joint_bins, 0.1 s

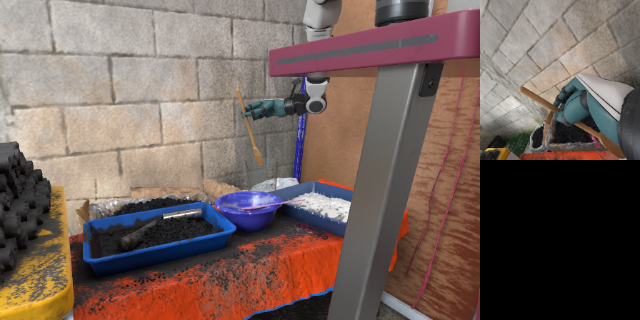R joints 9 79 -16 75 -59 -77 109, 1013 -127 319, 15 95 -29, 99 -14 5, 6, tips 15 35 124, 24 56 125, 6 56 126, -10 43 56. Camera 46 496 392, 84 -51 -20, -53 -85 -3

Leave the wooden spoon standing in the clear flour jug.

128 135 129 122 129 130 125 0 128 128 128 128 128 128 128 128 128 128 128 128
